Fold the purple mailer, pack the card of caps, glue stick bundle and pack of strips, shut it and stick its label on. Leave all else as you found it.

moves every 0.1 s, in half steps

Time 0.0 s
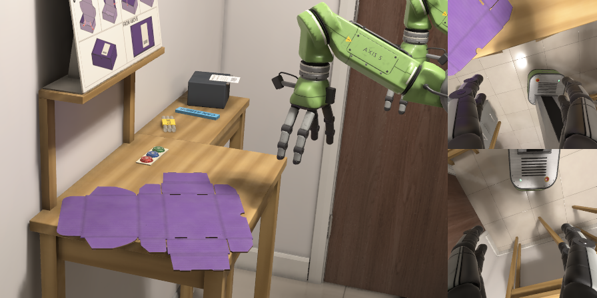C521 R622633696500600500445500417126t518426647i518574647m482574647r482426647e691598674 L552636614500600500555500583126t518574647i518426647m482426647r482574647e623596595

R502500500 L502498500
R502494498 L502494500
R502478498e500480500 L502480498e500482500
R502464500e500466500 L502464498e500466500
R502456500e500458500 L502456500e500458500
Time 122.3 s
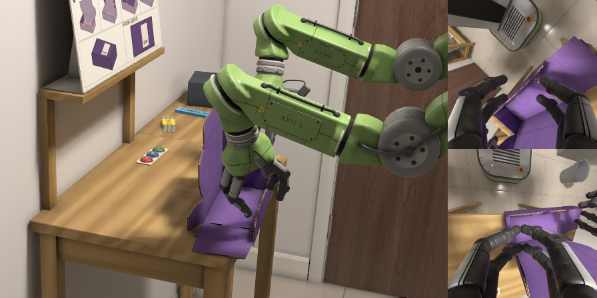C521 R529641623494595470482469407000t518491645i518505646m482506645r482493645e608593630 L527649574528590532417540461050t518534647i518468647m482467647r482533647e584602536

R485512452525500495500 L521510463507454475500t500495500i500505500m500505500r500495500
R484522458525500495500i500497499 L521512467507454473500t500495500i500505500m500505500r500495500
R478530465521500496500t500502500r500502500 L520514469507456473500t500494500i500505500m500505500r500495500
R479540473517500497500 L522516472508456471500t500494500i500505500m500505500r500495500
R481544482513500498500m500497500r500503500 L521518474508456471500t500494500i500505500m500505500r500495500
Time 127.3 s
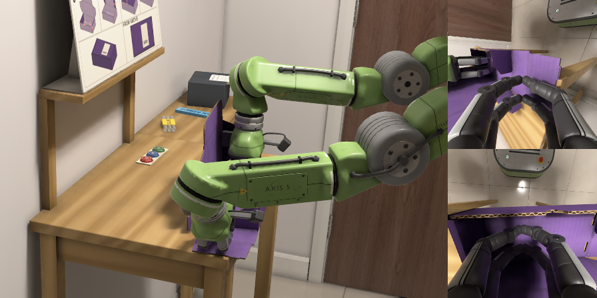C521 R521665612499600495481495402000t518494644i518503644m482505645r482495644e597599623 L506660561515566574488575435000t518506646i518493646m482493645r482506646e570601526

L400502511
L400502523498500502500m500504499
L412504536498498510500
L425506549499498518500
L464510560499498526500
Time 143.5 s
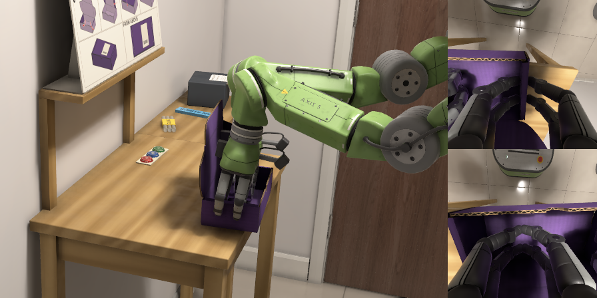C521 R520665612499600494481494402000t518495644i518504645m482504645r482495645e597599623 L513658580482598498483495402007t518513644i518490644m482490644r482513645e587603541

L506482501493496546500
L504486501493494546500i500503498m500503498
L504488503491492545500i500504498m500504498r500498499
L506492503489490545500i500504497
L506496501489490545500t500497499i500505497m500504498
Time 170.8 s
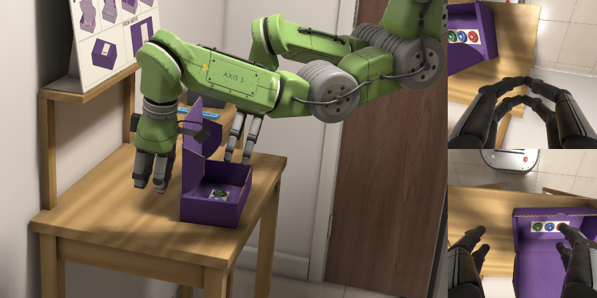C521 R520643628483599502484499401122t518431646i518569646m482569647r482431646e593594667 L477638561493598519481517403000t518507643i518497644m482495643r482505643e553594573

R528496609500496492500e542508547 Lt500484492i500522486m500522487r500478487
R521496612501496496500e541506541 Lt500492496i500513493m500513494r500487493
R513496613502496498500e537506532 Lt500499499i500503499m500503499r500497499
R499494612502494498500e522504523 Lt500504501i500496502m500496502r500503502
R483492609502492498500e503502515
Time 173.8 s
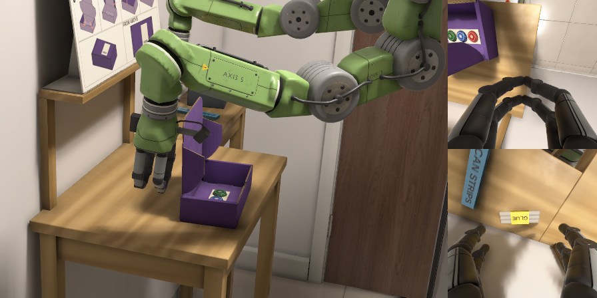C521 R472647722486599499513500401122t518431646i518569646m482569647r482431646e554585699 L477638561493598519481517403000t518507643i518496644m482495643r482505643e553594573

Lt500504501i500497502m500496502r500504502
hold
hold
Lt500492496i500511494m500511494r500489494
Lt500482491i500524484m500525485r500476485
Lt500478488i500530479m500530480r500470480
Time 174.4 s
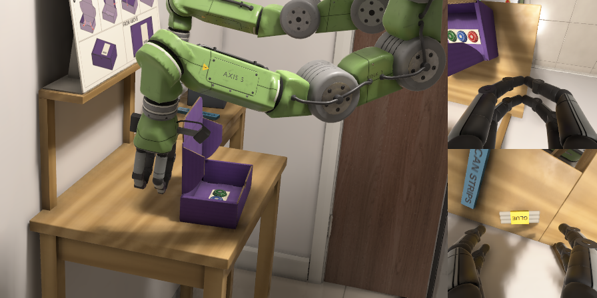C521 R472647722486599499513500401122t518431646i518569646m482569647r482431646e554585699 L477638561493598519481517403000t518508643i518497644m482495643r482505643e553594573

Lt500485492i500521486m500521487r500479487
Lt500492496i500512493m500511494r500488494
Lt500499500i500502499m500502500r500498500
Lt500504501i500497502m500496502r500504502
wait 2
Lt500492497i500511494m500511495r500489495
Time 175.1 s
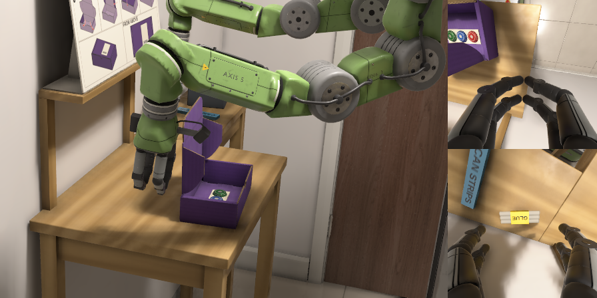C521 R472647722486599499513500401122t518431646i518569646m482569647r482431646e554585699 L477638561493598519481517403001t518511644i518494645m482492644r482509644e553594573

Lt500482492i500524485m500524486r500475486
Lt500478488i500530479m500530480r500470480
Lt500485492i500522486m500521487r500479487
Lt500493496i500513493m500512494r500488494
Lt500500499i500503499m500502499r500498499
Lt500504501i500497502m500496502r500504502
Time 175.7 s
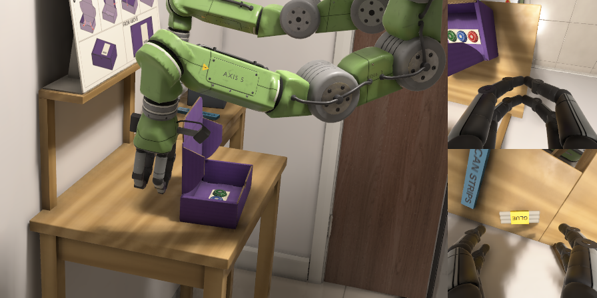C521 R472647722486599499513500401122t518431646i518569646m482569647r482431646e554585699 L477638561493598519481517403000t518509643i518496644m482494643r482506643e553594573

hold
hold
Lt500492497i500511494m500511495r500489495
Lt500482491i500524484m500525485r500476485
R502512502t500503501i500498501m500499501r500502501 Lt500478488i500530479m500530480r500470480
R499532504t500507501i500492502m500493502r500508502 Lt500485492i500521487m500521488r500480488
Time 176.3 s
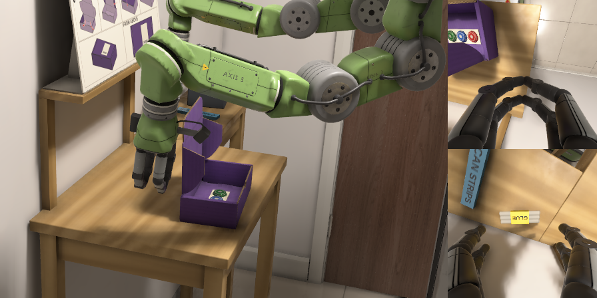C521 R472648722486599499513500401122t518431647i518569647m482569647r482431647e554585699 L477638561493598519481517403000t518507643i518497643m482495643r482505643e553594573

R497548506t500503500i500498500m500499500r500502500 Lt500493497i500511494m500511495r500489495
R495552507t500503499i500497499m500498499r500503499 Lt500501500i500501500m500501500r500499500
R495552505i500499499m500499499r500501499 Lt500504501i500497502m500496502r500504502
R495552503m500498499
R498540500t500501501i500496501m500497501r500504501
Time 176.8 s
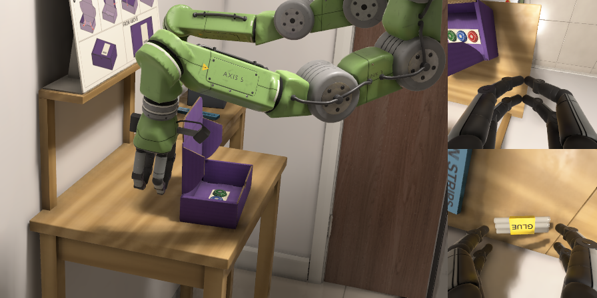C521 R470662724487599498513500401111t518437646i518563647m482564647r482437647e551586701 L477638561493598519481517403000t518510644i518495645m482492645r482508644e553594573

Rt500507502i500488502m500490502r500511502 Lt500491496i500512493m500512494r500488494
R500502500t500512502i500482502m500483502r500517502 Lt500481490i500525483m500526484r500474484
R502502500500498500500t500499499i500502499m500501499r500496499 Lt500478488i500529479m500530480r500470480
Rt500497499i500500499m500504498r500497498 Lt500485493i500520488m500520488r500480488
Rt500494499i500504499m500501498r500500498 Lt500493497i500511495m500511495r500489495
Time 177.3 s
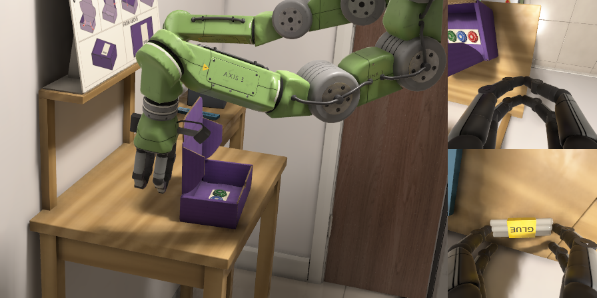C521 R469664723486599498514500401102t518440647i518558647m482558648r482444648e550586701 L477638561493598519481517403000t518507643i518497643m482495643r482505643e553594573

Rm500492499r500508499 Lt500501500i500501500m500501500r500499500
Rm500490500r500509500 Lt500504501i500497502m500496502r500504502
Rm500490500r500504500
Rm500496500r500504500 Li500498501
Rm500496500 Lt500491496i500512493m500512494r500488494
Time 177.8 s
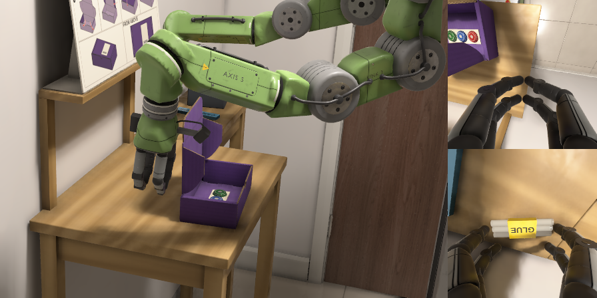C521 R469665724486599498514500401106t518437647i518559647m482547647r482453647e550586701 L477638561493598519481517403001t518511644i518494645m482491645r482509645e553594573

Rt500510501i500493501m500495500r500507500 Lt500481490i500526483m500526484r500474484
Rt500515500i500484501m500487499r500513499 Lt500478488i500529479m500530480r500470480
Rt500519500i500478501m500482498r500519498 Lt500485493i500521488m500520488r500480488
Rt500515500i500478500m500484498r500516498 Lt500493497i500511495m500511495r500489495
Rt500517499i500475499m500487498r500513498 Lt500501500i500502500m500501500r500499500
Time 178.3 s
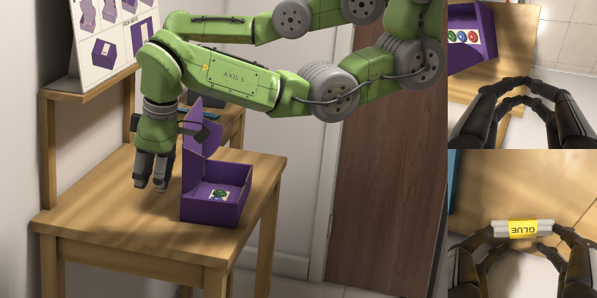C521 R469664723486599498514500401095t518446647i518557647m482530645r482471645e550586701 L477638561493598519481517403000t518507643i518496644m482495643r482505643e553594573

Lt500504501i500497502m500496502r500504502
Rt500513500i500479500m500500501r500501500 Li500497501
R504486501t500509500i500483500m500506501r500494501
R506460501t500507501i500486501m500509502r500491502 Lt500491496i500512493m500512494r500488494
R506438499t500506501i500488501m500509501r500490502 Lt500481491i500526484m500526485r500474485
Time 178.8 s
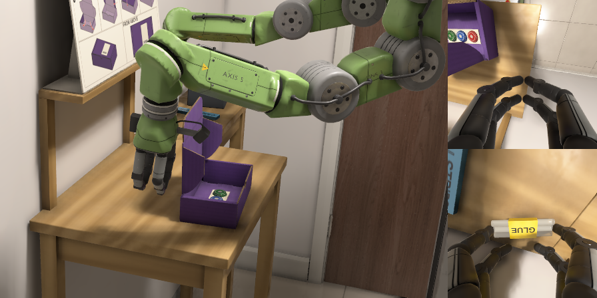C521 R470661724486599498514500401095t518446646i518557646m482529646r482472645e551586701 L477638561493598519481517403000t518509644i518495644m482493644r482507644e553594573

R506432499t500506501i500490501m500508501r500492501 Lt500478488i500530479m500530480r500470480
R506446499t500505500m500506500r500494500 Lt500486493i500521488m500521488r500480488
R504474501i500492501m500505500r500496500 Lt500493496i500512494m500511494r500489494
Rt500507501i500489501m500501500r500500499 Lt500501500i500502500m500501500r500499500
Rt500511500i500484500m500494499r500506499 Lt500504501i500497502m500496502r500504502
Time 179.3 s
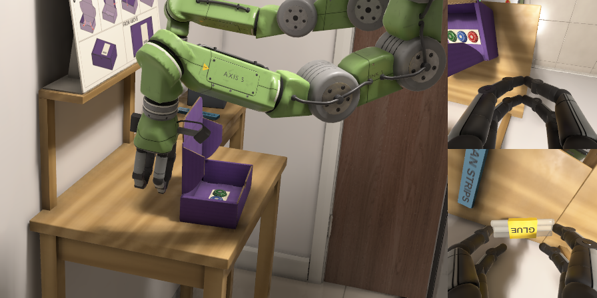C521 R470651723486599498514500401096t518445646i518557646m482538646r482464646e552584700 L477638561493598519481517403000t518508644i518496644m482494643r482506643e553594573

Rt500513501i500480501m500490499r500509499 Lm500497501
R504492499t500513500i500479500r500508499
R507458497t500511501i500483501m500498500r500502500 Lt500491497i500511494m500511495r500489495
R510422492t500508501i500486501m500504501r500497501 Lt500482491i500525484m500524486r500475485
R511422463500502500500t500507501i500489501m500506501r500494501 Lt500478488i500530479m500530481r500470480
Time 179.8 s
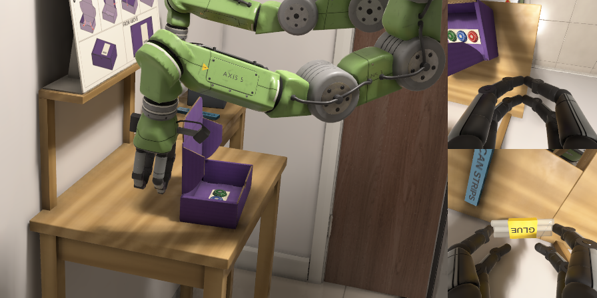C521 R471643723486599499514500401095t518446646i518557646m482530646r482471646e554582700 L477638561493598519481517403000t518507644i518497644m482495643r482506643e553594573

R512448429500504500500t500506501i500490501m500507501r500493501e513500466 Lt500485492i500522486m500521487r500479487
R512476407498506500500t500506500i500491501e515510456 Lt500492496i500512493m500512494r500488494
R512496396498506498500i500492501m500504500r500496500e513514454 Lt500500499i500503499m500502499r500498499
R516506395500506498500t500508501i500489501m500499500r500501500 Lt500503501i500497502m500496502r500503502
R522506398500506498500t500510500i500483500m500495499r500505499 Lt500503501r500503501
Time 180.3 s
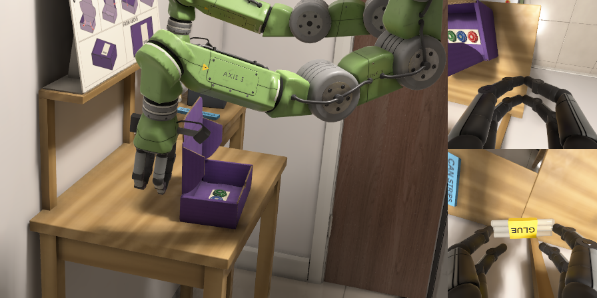C521 R474637699486599500509501400096t518446646i518557646m482537647r482464646e559585688 L477639561493598519481517403000t518509644i518496644m482494644r482507644e553593573

R531504402498506500500t500512501i500481501m500492499r500508499 Li500498501
R541504404498506500500i500482501 Lt500492497i500511494m500511495r500489495
R558506413498506500500t500510500i500485501m500499500r500501500 Lt500482491i500524485m500524486r500476486
R571506426498508500500t500508501i500488501m500504501r500496501 Lt500478487i500530479m500530480r500470480
R585508441498508498500t500506501i500489501m500506501r500494501 Lt500485492i500522486m500522487r500479487
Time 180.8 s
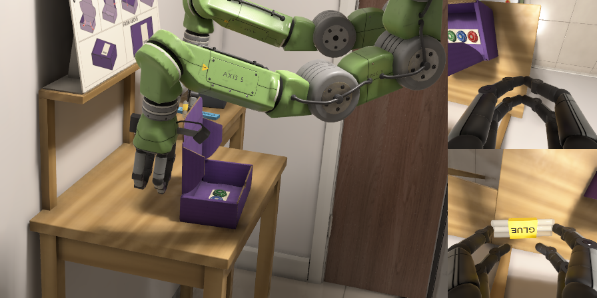C521 R487638675485599500502501400095t518446646i518557646m482532646r482469646e572591678 L477639561493598519481517403000t518507643i518497644m482495643r482505643e553593573

R593510451498508498500i500491501m500506501r500494501 Lt500492496i500513493m500512494r500488494
R596510456498508498500t500505500i500492501m500505500r500495500 Lt500500499i500503499m500502499r500498500
R596512458498510498500t500507500i500490501m500501500r500499500 Lt500503501i500497502m500496502r500504502
R589512450500510498500t500509500i500485501m500496499r500504499 Lt500503501i500497501m500497501
R582510436500510498500t500513500i500480500m500490498r500510498
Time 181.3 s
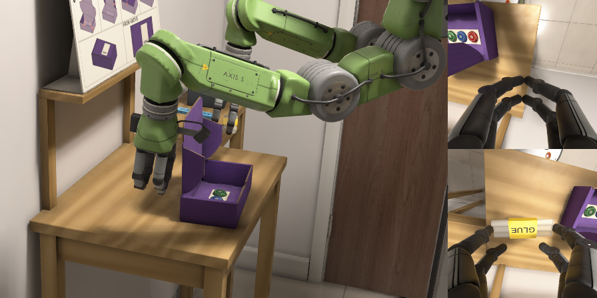C521 R511641662485599502494501400096t518446646i518557646m482537647r482464646e594595676 L477638561493598519481517403000t518510644i518495645m482492645r482508644e553593573

R564510421498508498500 Lt500492496i500511494m500511494r500489494
R546510411498508498500t500511501i500483501m500497500r500503500 Lt500482491i500524485m500525486r500476486
R523508403498508498500t500508501i500486501m500504501r500496501e490500480 Lt500478487i500530479m500530480r500470480
R508506398498506498500t500507500i500489501m500507501r500493501e472498468 Lt500485492i500521486m500521487r500479487
R496504397498506500500t500506501i500490501m500507501r500493501e459492459 Lt500492496i500512494m500511494r500488494
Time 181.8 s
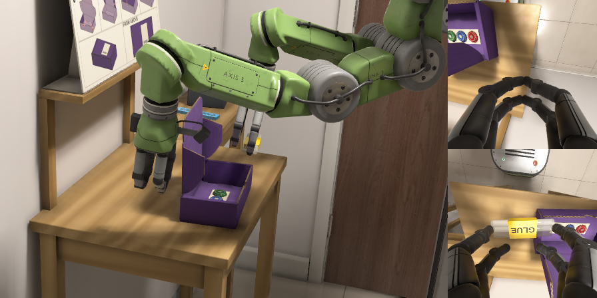C521 R521643637486599503486501401095t518445646i518557646m482533646r482468646e597594672 L477638561493598519481517403000t518507643i518497643m482495643r482505643e553594573

R487504398i500491501r500495501e454490452 Lt500499500i500502500m500502500r500498500e500498500
R477504400498504500500t500505500i500492500m500504500r500496500 Lt500503501i500497502m500496502r500503502
R465504406498504500500t500508500i500488501m500499500r500501500 Lt500503501r500503502
R446510422t500512500i500482501m500493499r500507499 Lr500502501
R432522442i500480501m500491499r500509499 Lt500492496i500511494m500511494r500489494
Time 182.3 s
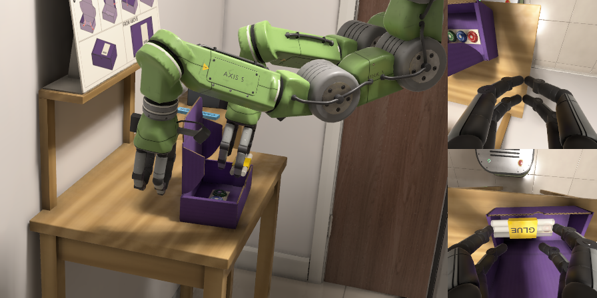C521 R513646612487599504482502402095t518446646i518557646m482536646r482465646e582590657 L477638561493598518481517403000t518510644i518494645m482492644r482508645e553593574

R439550468i500482501m500494499r500506499 Lt500482491i500524485m500524486r500476485
R459574490t500509501i500486501m500501500r500499500 Lt500478487i500530479m500530480r500470479
R484564501497500504500t500508501i500488501m500505501r500495501 Lt500485492i500522486m500521487r500479487
R497534504t500506501i500490501m500507501r500494501 Lt500493496i500513493m500511494r500488494
R502516502i500491501m500506501r500494501 Lt500500499i500503499m500501500r500498499
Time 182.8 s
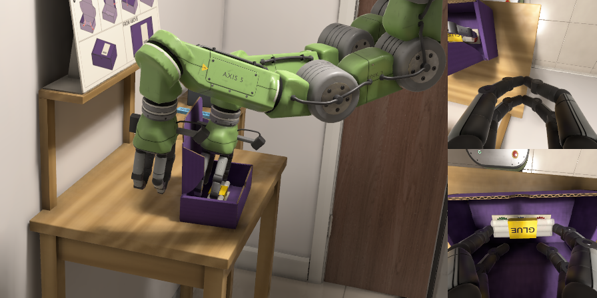C521 R504659607487599503482501402096t518445646i518557646m482534646r482467646e574592651 L477639561493598519481517403000t518507643i518497644m482495643r482505643e553593574

R502514502t500505500i500493501m500503500r500497500 Lt500504501i500497502m500496502r500503502
R502510502t500502500i500497500m500499500r500501500 Lr500503502
Rt500499500i500501500m500497500 Lr500502501
Rm500498500 Lt500492497i500511494m500511495r500489494
Rt500498500i500501500m500501500r500499500 Lt500482491i500524484m500524486r500476485
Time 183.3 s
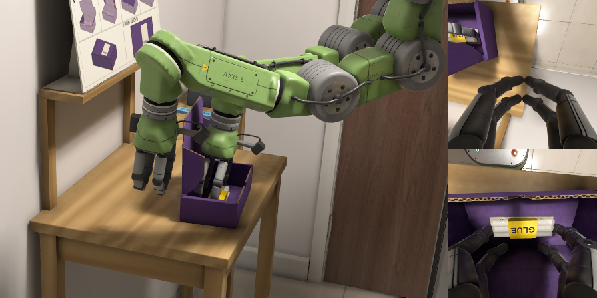C521 R503662607486599503482500402099t518444646i518559646m482535647r482466646e574593652 L477639561493598519481517403000t518510644i518495645m482493644r482507644e553593573

Rt500498500i500502500r500498500 Lt500478488i500530479m500530480r500471480
Rt500496500i500505500m500506500r500494500 Lt500485492i500521486m500521487r500479487
Rt500493500i500509500m500517500r500483500 Lt500492496i500512493m500512494r500488494
Rt500489500i500512500m500525500r500474500 Lt500499500i500502500m500502500r500498500
Rt500494500i500507501 Lt500504501i500497502m500496502r500504502
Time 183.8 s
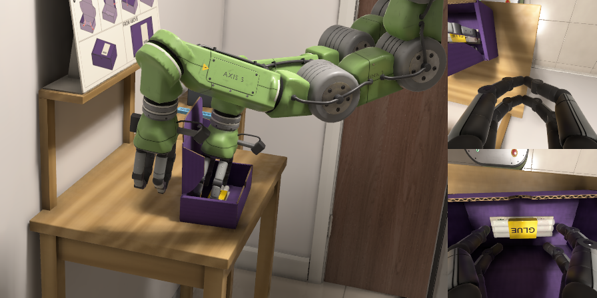C521 R503662607486599503482500402116t518436646i518568646m482550647r482451647e574593652 L477638561493598519481517403000t518507643i518496644m482495643r482506643e553593573

Rt500500501i500502500
Rt500505500i500497500
Ri500496500 Lt500492497i500511494m500511495r500489495
Ri500496500 Lt500482491i500524485m500524486r500475486
Ri500496500 Lt500478488i500529479m500530480r500470480
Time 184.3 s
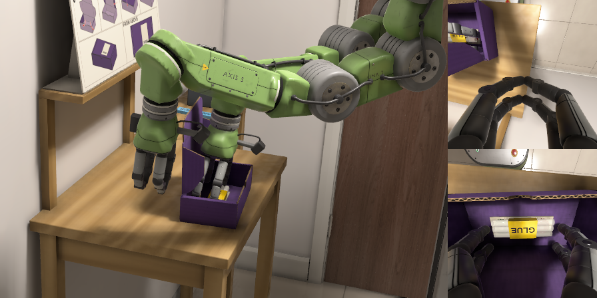C521 R503662607486599503482500402113t518438647i518567646m482562647r482438647e574593652 L477638561493598519481517403000t518508643i518497644m482495643r482506643e553593573

Ri500495500 Lt500485492i500521486m500521487r500479487
Lt500492496i500512493m500512494r500488494
Lt500500499i500502499m500502499r500498499
Lt500504502i500497502m500496502r500504502
Lt500503501m500497501
hold
Lt500494497i500508496m500508496r500492496
